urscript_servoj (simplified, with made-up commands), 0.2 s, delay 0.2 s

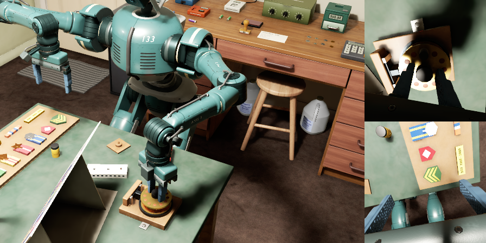R joints 114 42 -91 111 -67 97 -110, 390 -147 961, 0 0 -100, 0 -100 0, 110. L joints 101 44 -103 66 100 -88 -3, 571 339 849, 1 -1 -100, 40 92 -1, 35. Torso joints 247. Base. Camera 1350 740 1707, -75 -33 -57, -43 90 5
right: servoj([1.9966, 0.7285, -1.5918, 1.9349, -1.1780, 1.7006, -1.9119])
right: rq_move(0)
left: servoj([1.7628, 0.7683, -1.7981, 1.1544, 1.7406, -1.5328, -0.0449])
left: rq_move(174)
set_torso([0.247])
set_base([0.000, 0.000, 0.0000])

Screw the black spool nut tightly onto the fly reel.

left: servoj([1.7754, 0.7669, -1.7927, 1.1508, 1.7429, -1.5503, -0.0482])
left: rq_move(158)
set_base([0.000, 0.000, -0.0001])
